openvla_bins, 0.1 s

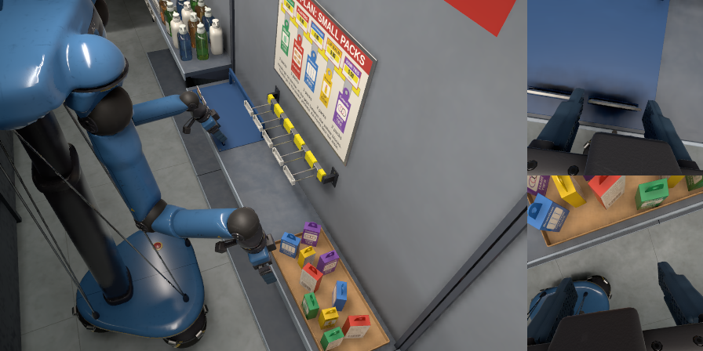R 6 240 1115, 24 58 78, 25 74 -62, 94. L -181 -179 1670, 42 43 80, 39 71 -59, 69. Base. Camera 1988, 4 -65 -76

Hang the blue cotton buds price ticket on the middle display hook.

128 128 128 128 128 128 255 129 130 130 128 128 128 186 128 128 128
